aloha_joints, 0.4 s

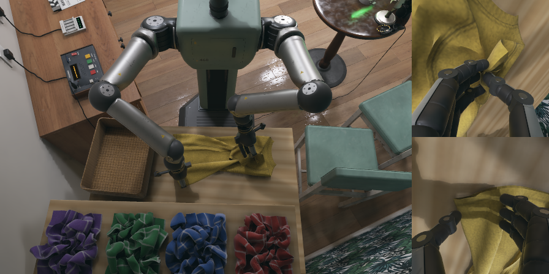R joints 105 26 -122 97 -64 11 -42, 540 -160 782, -1 -1 -100, -94 -35 1, 57, tips 0 -38 145, 23 37 146, 0 37 147, -23 37 146. L joints 109 14 -126 131 -75 -21 53, 435 146 792, 37 20 -91, 80 43 42, 2, tips 0 13 145, 23 3 145, 0 -7 148, -23 3 145. Torso joints 631. Base. Camera 852 -10 2008, -38 -3 -93, -2 100 -3
[1.905, 0.240, -2.192, 2.284, -1.303, -0.361, 0.922, 0.01, 0.000, 0.013, 0.145, 0.023, 0.003, 0.145, 0.000, -0.007, 0.148, -0.023, 0.003, 0.145, 1.833, 0.460, -2.137, 1.689, -1.112, 0.185, -0.728, 0.46, 0.000, -0.038, 0.145, 0.023, 0.037, 0.146, 0.000, 0.037, 0.147, -0.023, 0.037, 0.146, 0.631, 0.000, 0.000, 0.000]

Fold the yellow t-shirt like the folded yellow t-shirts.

[1.905, 0.240, -2.192, 2.284, -1.303, -0.362, 0.923, 0.00, 0.000, 0.004, 0.141, 0.023, 0.003, 0.145, 0.000, 0.004, 0.144, -0.023, 0.005, 0.145, 1.799, 0.448, -2.157, 1.672, -1.081, 0.162, -0.801, 0.46, 0.000, -0.038, 0.145, 0.023, 0.037, 0.146, 0.000, 0.037, 0.147, -0.023, 0.037, 0.146, 0.631, 0.000, 0.000, 0.000]
